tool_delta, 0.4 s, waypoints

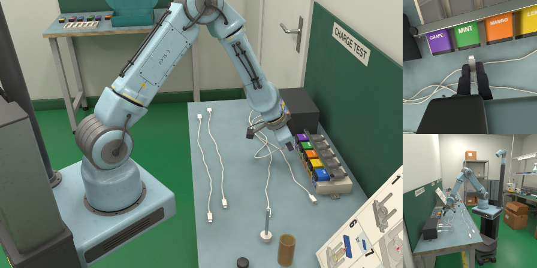R 249 668 970, 46 89 3, 7 0 -100, 11. Base. Camera 1525, -2 54 84, 100 3 0

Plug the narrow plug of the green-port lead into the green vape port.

R516501509500500500489 B500500500
